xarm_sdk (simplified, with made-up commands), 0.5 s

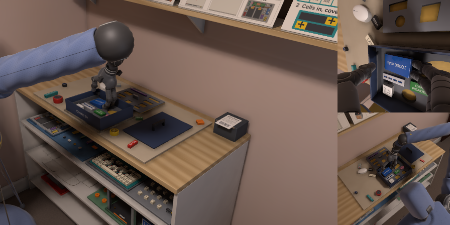R 649 -79 77, -9 44 -89, 18 -88 -45, 93, tips 0 -58 177, 15 56 178, -15 57 178. Base. Camera 12 -1432 782, 55 69 -47, 80 -59 7
arm.set_servo_cartesian([648.7, -78.7, 77.3, -153.4, -0.1, 11.6])
arm.set_gripper_position(516)
arm.move_thumb(0.0, -58.5, 176.6)
arm.move_index(15.2, 56.5, 178.5)
arm.move_middle(-15.2, 56.6, 178.1)
base.move(0.0, 0.0, 0.0)

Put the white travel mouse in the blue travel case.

arm.set_servo_cartesian([647.1, -71.3, 78.4, -153.4, -0.1, 11.5])
arm.move_thumb(0.0, -59.1, 176.6)
arm.move_index(15.2, 56.8, 178.7)
arm.move_middle(-15.2, 56.9, 178.3)
